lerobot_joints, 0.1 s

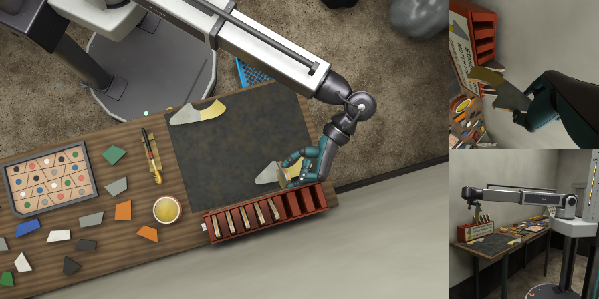R joints 5 91 230 -69 -95 7, 689 -264 1117, -72 -60 -35, 67 -73 -13, 13, tips 18 28 121, 15 81 123, 7 33 70, -8 29 64, -17 30 57. Torso joints 698. Base. Camera 568 -362 2144, -4 8 -100, 90 44 0
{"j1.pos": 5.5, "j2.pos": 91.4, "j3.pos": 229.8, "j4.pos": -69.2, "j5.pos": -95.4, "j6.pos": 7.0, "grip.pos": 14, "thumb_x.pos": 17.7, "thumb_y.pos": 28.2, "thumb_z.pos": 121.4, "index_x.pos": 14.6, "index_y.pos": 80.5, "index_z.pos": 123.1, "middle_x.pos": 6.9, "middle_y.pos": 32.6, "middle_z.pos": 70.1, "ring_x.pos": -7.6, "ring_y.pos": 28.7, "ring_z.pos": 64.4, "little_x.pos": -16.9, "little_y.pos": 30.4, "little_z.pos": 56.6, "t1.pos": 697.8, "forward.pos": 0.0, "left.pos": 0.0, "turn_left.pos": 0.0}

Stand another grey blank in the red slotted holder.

{"j1.pos": 5.8, "j2.pos": 91.2, "j3.pos": 237.4, "j4.pos": -69.4, "j5.pos": -95.4, "j6.pos": 6.1, "grip.pos": 0, "thumb_x.pos": 18.0, "thumb_y.pos": 39.7, "thumb_z.pos": 118.1, "index_x.pos": 15.8, "index_y.pos": 67.5, "index_z.pos": 122.8, "middle_x.pos": 6.9, "middle_y.pos": 32.7, "middle_z.pos": 70.2, "ring_x.pos": -7.8, "ring_y.pos": 29.0, "ring_z.pos": 63.2, "little_x.pos": -16.4, "little_y.pos": 30.4, "little_z.pos": 57.2, "t1.pos": 697.8, "forward.pos": -0.1, "left.pos": 0.1, "turn_left.pos": 0.0}
